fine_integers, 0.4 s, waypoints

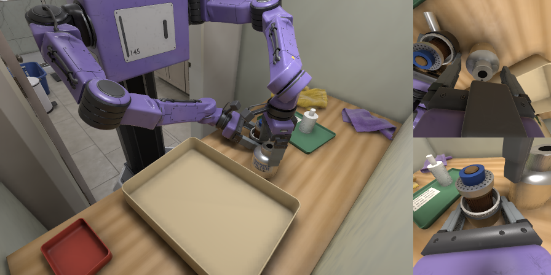R 517 144 22, 81 47 -36, 50 -87 0, 77. L 596 69 80, 0 0 -100, 77 -64 0, 92. Camera 798 -373 511, -54 52 -66, 68 73 2
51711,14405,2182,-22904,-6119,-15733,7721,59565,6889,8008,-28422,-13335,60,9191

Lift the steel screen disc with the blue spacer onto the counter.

51621,14412,2325,-22870,-6113,-15776,6773,54701,11742,13455,-28415,-13323,65,6891
